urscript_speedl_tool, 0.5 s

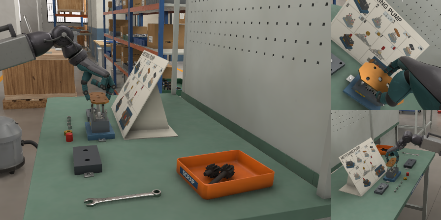R -224 253 1100, 1 100 0, 95 -1 30, 52, tips 15 13 122, 24 80 123, 6 80 123, -8 29 64, -17 31 57. Base. Camera 388, 1 26 97, 100 -3 0

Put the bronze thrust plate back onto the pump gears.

speedl(in_tool([0.000, 0.000, 0.049, 0.00, 0.00, 0.00]), a=5)
rq_move(153)
set_thumb([0.000, 0.000, 0.000])
set_index([0.000, 0.000, 0.000])
set_middle([0.000, 0.000, 0.000])
set_ring([0.000, 0.000, 0.000])
set_little([0.000, 0.000, 0.000])
set_base([0.000, 0.000, 0.000])
